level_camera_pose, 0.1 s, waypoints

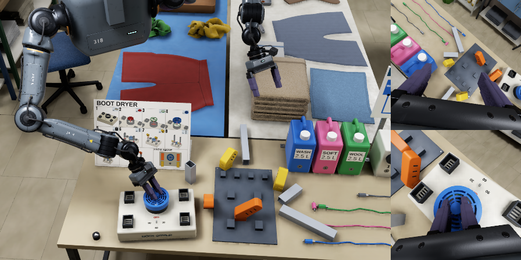R -147 1399 1097, 48 80 -36, -60 0 -80, 22. L 276 1088 1355, 32 79 -53, -86 0 -51, 94. Base. Camera 2383, 0 69 72, 100 0 0
R463850524548580464440500420022 L569772589532579447414500449094 B500500500

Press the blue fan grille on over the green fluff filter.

R463854524547581464440500420000
